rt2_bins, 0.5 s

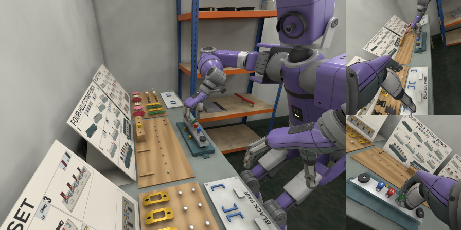R 457 -143 80, 0 0 -100, 100 1 0, 11, tips 14 33 125, 24 60 126, 6 59 126, -10 43 56. L 411 315 186, 0 -1 -100, -59 81 -1, 96, tips 15 12 123, 21 -106 124, 4 -106 125, -13 -107 122. Base. Camera 696 554 478, -18 -88 -45, -98 21 -3

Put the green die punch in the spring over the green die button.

0 128 128 128 128 128 128 205 128 120 130 129 133 129 128 133 129 128 128 128 128 128 128 128 128 128 0 128 128 128 128 128 128 128 128 128 128 128 128 128 128 128
